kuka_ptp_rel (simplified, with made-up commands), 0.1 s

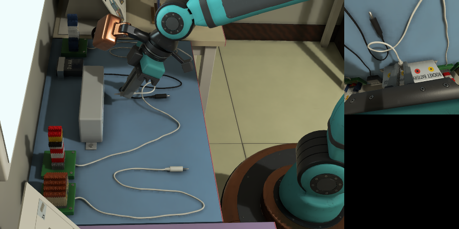R joints -2 -13 131 15 37 -29, 577 55 54, 43 17 -89, -36 93 1, 10. Camera 361 930 827, 9 -73 -68, -98 -19 8

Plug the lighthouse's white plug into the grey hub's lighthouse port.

PTP_REL {A1 -0.14, A2 0.14, A3 -0.11, A4 -0.53, A5 -0.10, A6 1.14}
GRIP(0.2)
